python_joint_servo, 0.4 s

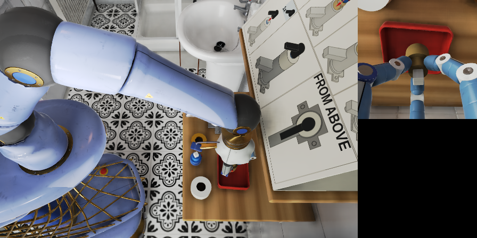R joints 35 37 9 89 -7 48 -60, 540 -258 880, 11 -5 -99, 80 60 6, 18, tips 0 -16 147, 15 9 147, -15 8 146. Torso joints 479. Camera 335 -405 1486, 18 47 -86, 92 -39 -3
arm.servo_j([0.613, 0.643, 0.164, 1.553, -0.124, 0.833, -1.053])
arm.gripper.move(0.018)
arm.move_thumb(0.000, -0.016, 0.147)
arm.move_index(0.015, 0.009, 0.147)
arm.move_middle(-0.015, 0.008, 0.146)
torso.move(0.479)

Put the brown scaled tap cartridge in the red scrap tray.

arm.servo_j([0.608, 0.673, 0.159, 1.566, -0.129, 0.788, -1.047])
arm.gripper.move(0.004)
arm.move_thumb(0.000, -0.004, 0.141)
arm.move_index(-0.002, -0.002, 0.137)
arm.move_middle(0.000, 0.000, 0.137)
